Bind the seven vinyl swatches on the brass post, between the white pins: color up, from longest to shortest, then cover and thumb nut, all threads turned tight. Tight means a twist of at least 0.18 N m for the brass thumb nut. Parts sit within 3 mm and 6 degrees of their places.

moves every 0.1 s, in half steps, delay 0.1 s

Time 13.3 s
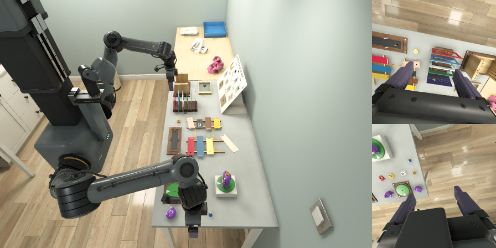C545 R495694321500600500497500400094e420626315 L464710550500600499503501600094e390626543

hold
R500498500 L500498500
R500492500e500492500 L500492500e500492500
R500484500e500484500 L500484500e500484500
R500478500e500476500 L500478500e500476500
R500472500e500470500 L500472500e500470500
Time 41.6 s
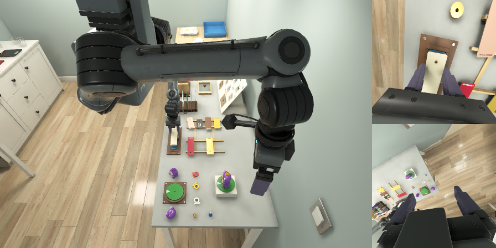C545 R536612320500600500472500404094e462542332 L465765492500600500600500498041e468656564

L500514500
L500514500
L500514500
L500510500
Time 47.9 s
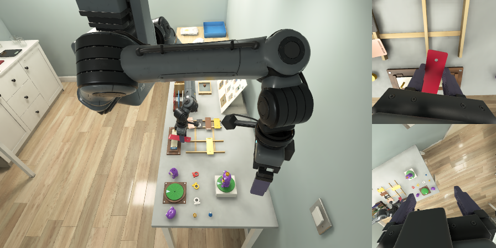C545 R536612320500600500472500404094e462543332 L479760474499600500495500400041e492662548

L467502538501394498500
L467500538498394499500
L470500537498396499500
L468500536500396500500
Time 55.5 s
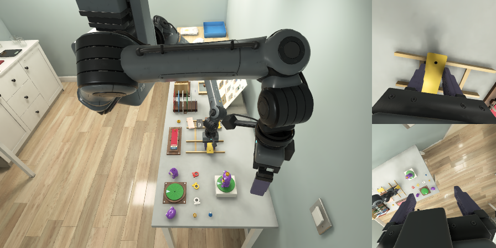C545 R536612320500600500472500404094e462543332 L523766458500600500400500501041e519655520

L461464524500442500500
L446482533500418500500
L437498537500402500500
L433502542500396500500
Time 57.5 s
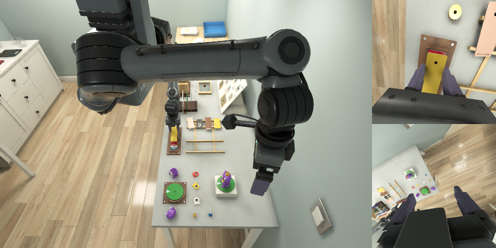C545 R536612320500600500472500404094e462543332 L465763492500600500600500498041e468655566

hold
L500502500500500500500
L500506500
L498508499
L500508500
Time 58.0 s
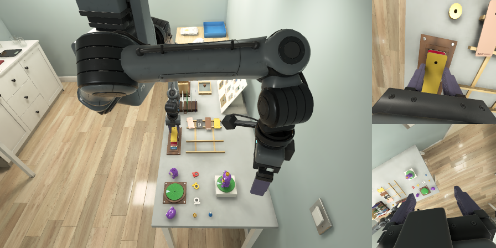C545 R536612320500600500472500404094e462543332 L465764492500600500600500498041e468655565

L499510502
L500514500
L500516500
L500516500
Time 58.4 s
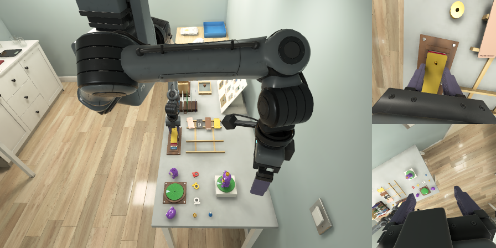C545 R536612320500600500472500404094e462543332 L465766492500600500600500498041e467656565

L500512500
L500508500
hold
hold
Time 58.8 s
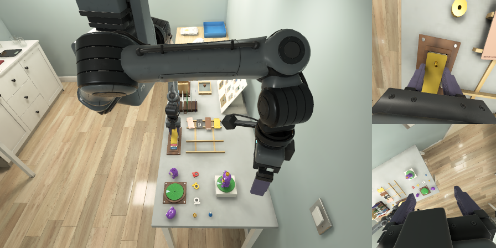C545 R536612320500600500472500404094e462543332 L465769492500600500600500498041e467657563

hold
L500500500500498500510
L500500500500498500509
hold
hold
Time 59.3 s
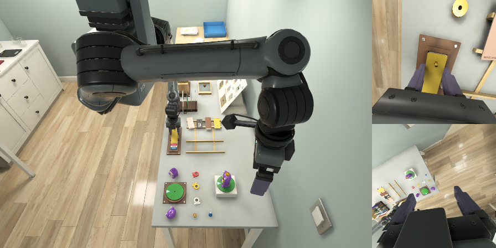C545 R536612320500600500472500404094e462543332 L465769492500600500600500499041e467657563

hold
hold
L500492500
L500478500
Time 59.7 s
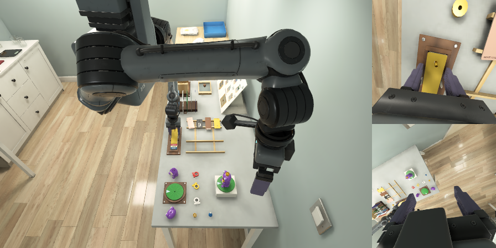C545 R536612320500600500472500404094e462543332 L465769492500600500600500499050e467657563

L507468503
L516462507
L543470517
L577486533e528476515
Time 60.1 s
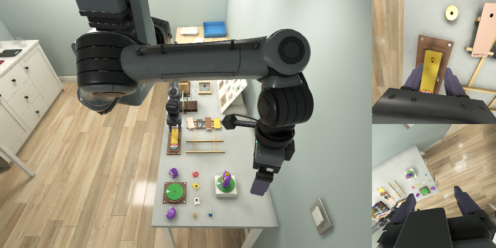C545 R536612320500600500472500404094e462543332 L468761493500600500600500498050e468654566

L605498545501502498500e539478511
L619500552
L619500552
L625500554
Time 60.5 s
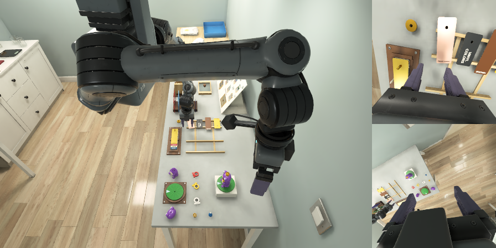C545 R536612320500600500472500404094e462543332 L495760505501600500600499497050e477648569

L621508553
L616518550
L596522541
L566520528
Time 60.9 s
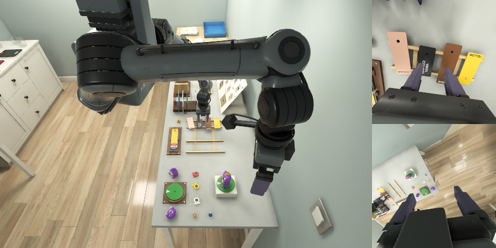C545 R536612320500600500472500404094e462543332 L520764516500600500600500498050e485648567

L535516516
L514508504
L503502499500500500500
hold
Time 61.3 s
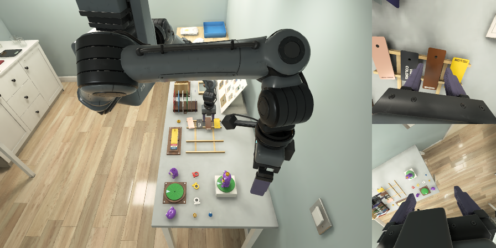C545 R536612320500600500472500404094e462543332 L525766518500600500600500497050e486650565

hold
L499514502
L499526502
L498522499
L500512500500500500488
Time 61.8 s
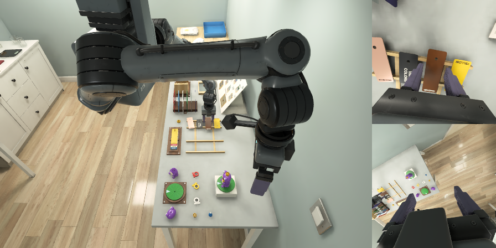C545 R536612320500600500472500404094e462543332 L525769518500600500600500497050e486651564

hold
hold
L500500500
hold
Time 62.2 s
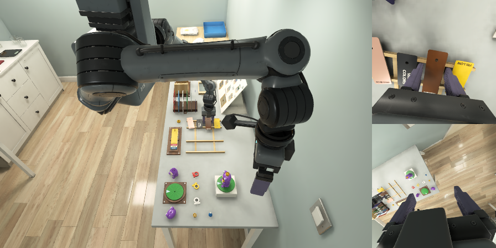C545 R536612320500600500472500404094e462543332 L525770518500600500600500497050e486652563

hold
L500498500
L498484499
L495470498500500500496
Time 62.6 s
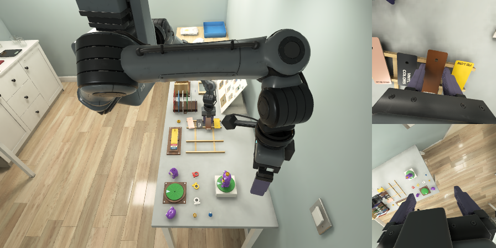C545 R536612320500600500472500404094e462543332 L525770518500600500600500497041e486652563

L476458489
L453456479
L423472465
L401490453
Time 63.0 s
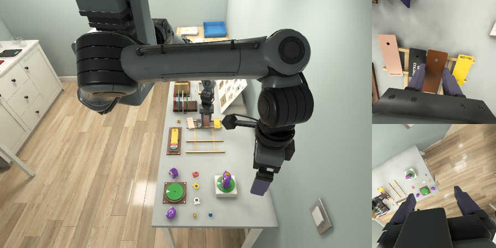C545 R536612320500600500472500404094e462543332 L519762515500600500600500497041e485647567

L388500447
L388500447
L387500449
L387502449
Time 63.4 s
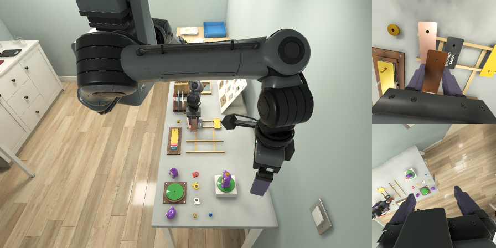C545 R536612320500600500472500404094e462543332 L493760503500600500600500498041e475650569

L391504450
L401508453
L426510464
L453510479
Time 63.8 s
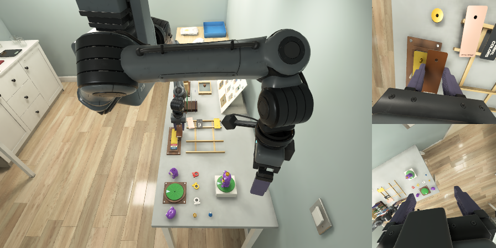C545 R536612320500600500472500404094e462543332 L469762492500600500600500497041e468655566

L479506493
L495502498
hold
hold
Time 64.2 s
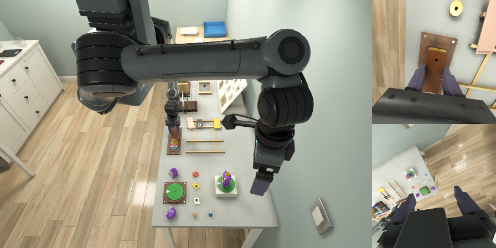C545 R536612320500600500472500404094e462543332 L465763491500600500600500497041e467656565

L500502500
L500506500
L500508500
L500508500
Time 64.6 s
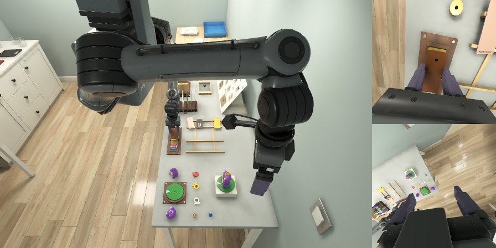C545 R536612320500600500472500404094e462543332 L465764491500600500600500498041e467656564

L500510500
L500512500
L500514500
L499514502
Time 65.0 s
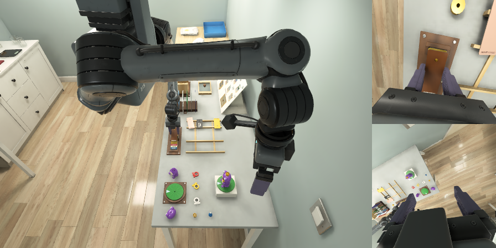C545 R536612320500600500472500404094e462543332 L465767491500600500600500497041e467657563

L500510500
L500506500
L500504500
hold
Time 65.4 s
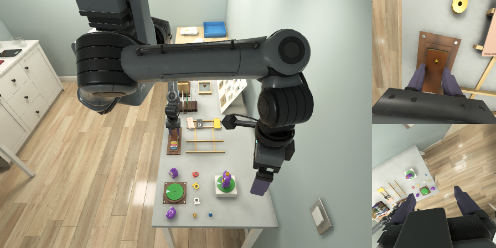C545 R536612320500600500472500404094e462543332 L465768491500600500600500497041e467658563

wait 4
L500500500500500500510
L500500500500500500509
hold
hold
hold
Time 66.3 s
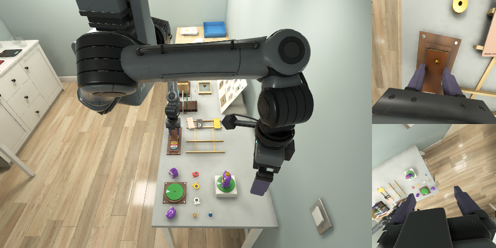C545 R536612320500600500472500404094e462543332 L465768491500600500600500497042e467658563

hold
hold
L500490500
L500476500
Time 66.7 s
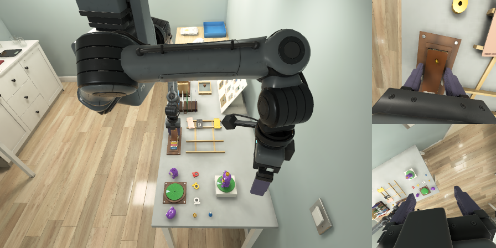C545 R536612320500600500472500404094e462543332 L465768491500600500600500497050e467658563

L506468507500498500500
L511466514e512476521
L528474530500496500500
L547488552500492500500
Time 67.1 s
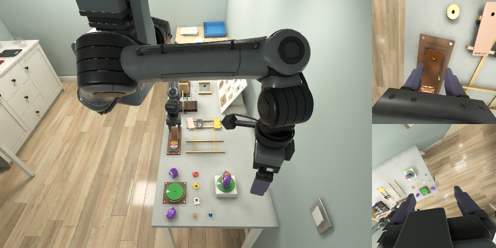C545 R536612320500600500472500404094e462543332 L467761493500600500600500499050e468654566

L560498571500488500500
L569502580500488500500
L571508581500488500500
L570520578500486500500
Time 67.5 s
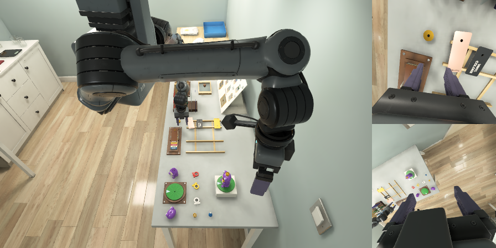C545 R536612320500600500472500404094e462543332 L481761509500600500600500507050e472645573

L555524562500490500500
L538522541500494500500
L519514522500496500500
L507506508
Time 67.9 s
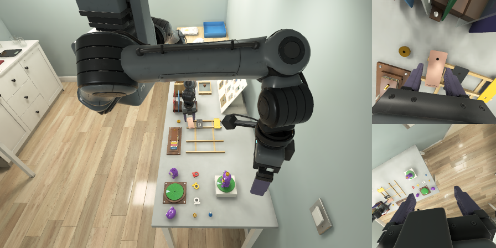C545 R536612320500600500472500404094e462543332 L492766521500600500599500515050e476641575

hold
hold
L500502500
L500512500
L500522500
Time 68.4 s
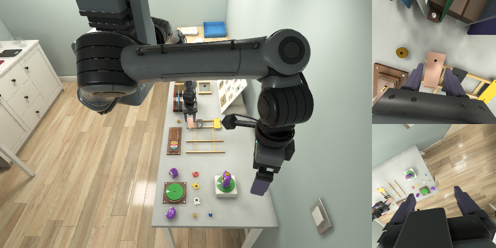C545 R536612320500600500472500404094e462543332 L492766521500600500599500515050e476641575

L499520497
L500512500500500500488
hold
hold
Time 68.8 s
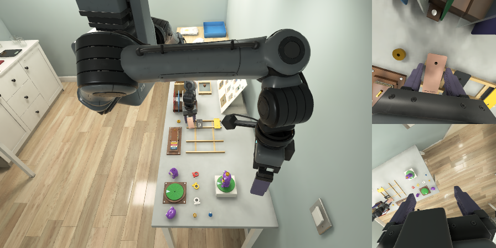C545 R536612320500600500472500404094e462543332 L492770521500600500599500515050e475644573

hold
L500498500
L500486500
L497470497500500500496
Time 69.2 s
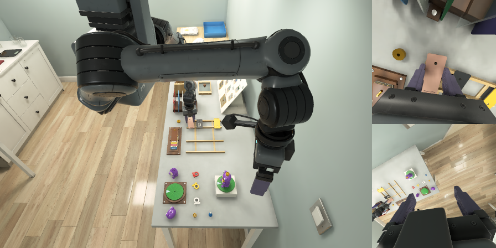C545 R536612320500600500472500404094e462543332 L492769521500600500599500515041e475644573

L482458481500504500500
L461456460500508500500
L436472434500512500500
L422492416500514500500
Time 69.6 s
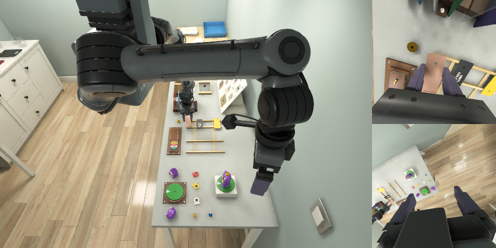C545 R536612320500600500472500404094e462543332 L484760513500600500600500509041e474642575

L416504409500514500500
L420508415500514500500e476554465
L440510438500510500500
L465510462500506500500
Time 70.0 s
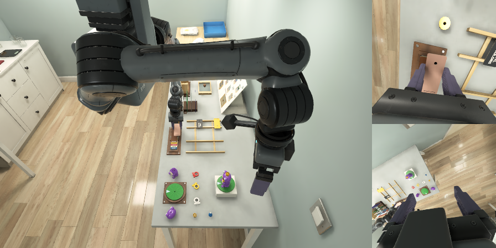C545 R536612319500600500472500404094e462543332 L468762496500600500600500500041e469651569

L483506484
hold
hold
L500504500
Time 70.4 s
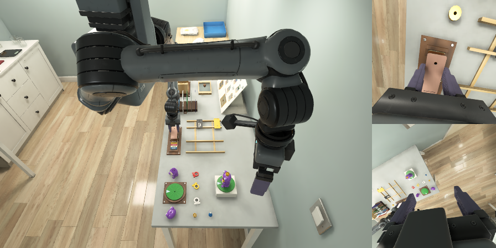C545 R536612320500600500472500404094e462543332 L465763493500600500600500498041e468654566

L500506500
L500506500
L500508500
L500510500
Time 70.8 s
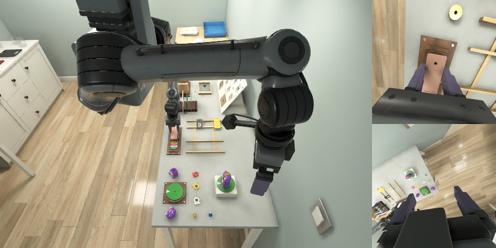C545 R536612320500600500472500404094e462543332 L465764493500600500600500498041e468655566

L500510500
L500512500
L500512500
L500510500
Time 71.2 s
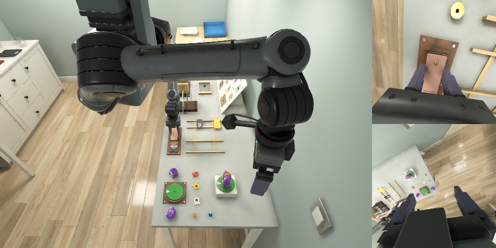C545 R536612320500600500472500404094e462543332 L465767493500600500600500498041e467656565

L500506500
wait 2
L500500500500500500510
L500502500500500500509
hold
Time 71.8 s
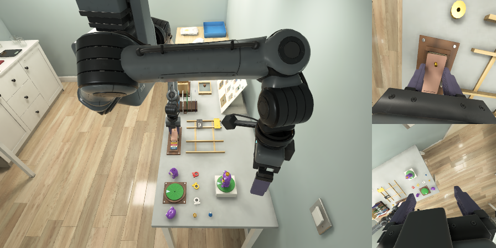C545 R536612320500600500472500404094e462543332 L465768493500600500600500498041e467657564

hold
hold
hold
L500496500
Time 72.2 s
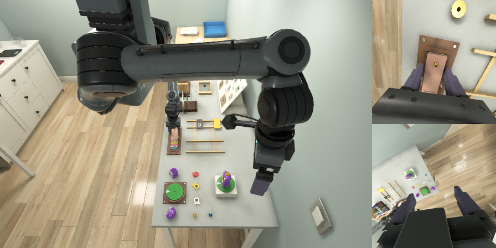C545 R536612320500600500472500404094e462543332 L465768493500600500600500498050e467657564

L500484500
L502472501500502500500
L512468503500512500500
L524472506500528500500
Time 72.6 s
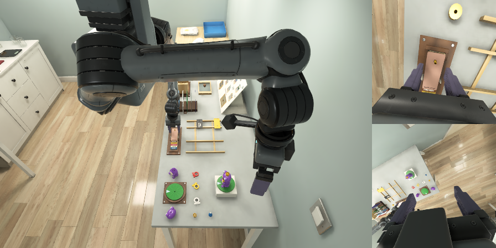C545 R536612320500600500472500404094e462543332 L466763493500600500600500494050e468654566

L550482512500558500500
L572494520500586500500
L587500522500600500500
L588502524502606501500
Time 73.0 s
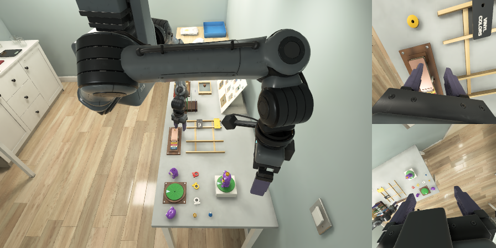C545 R536612320500600500472500404094e462543332 L481760497501600500579499439050e479650567

L589500523502610501500
L590500523500610500500
L589500523500610500500
L590500525502610501500
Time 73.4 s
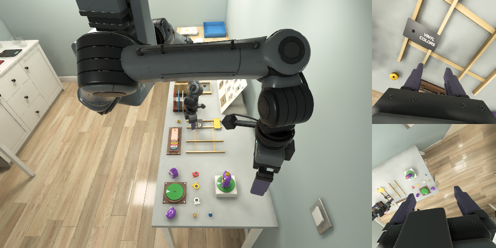C545 R536612320500600500472500404094e462543332 L501761502501600500506500400050e491646566

L590500523502608501500
L590500523500610500500
L589500523499610502500
L588502524500608500500
